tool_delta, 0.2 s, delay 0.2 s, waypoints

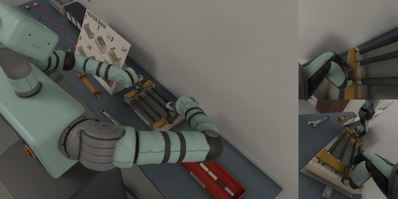R 85 953 686, 1 100 -1, -47 2 88, 2, tips 14 27 90, 15 48 91, 6 36 57. L -63 952 861, 0 100 1, -30 1 -95, 3, tips 14 -28 90, 15 -49 91, 6 -37 57. Base. Camera 1011, -1 77 64, 100 1 0

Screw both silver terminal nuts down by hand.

R498496498499501573498t502509496i502491495m500500497 L501498499499501568497t501492497i502510495m500500497 B500500500
